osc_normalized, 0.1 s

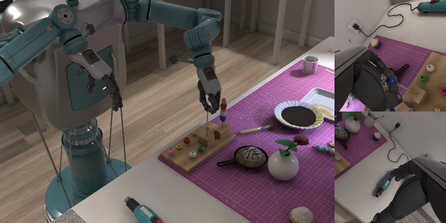R 429 -164 279, 0 0 -100, 100 0 0, 96, tips 15 -12 123, 21 106 124, 4 106 125. L 577 113 149, 0 -1 -100, -91 41 0, 6, tips 18 -31 106, 18 -61 108, 6 -44 64. Camera 1152 -681 828, -56 60 -57, 74 67 -4

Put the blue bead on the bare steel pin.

[0.000, 0.000, 0.000, 0.000, 0.000, 0.000, -1.00, 0.000, 0.000, 0.000, 0.000, 0.000, 0.000, 0.000, 0.000, 0.000, 0.000, 0.000, 0.000, 0.000, 0.000, 0.000, 1.00, 0.000, 0.000, 0.000, 0.000, 0.000, 0.000, 0.000, 0.000, 0.000]
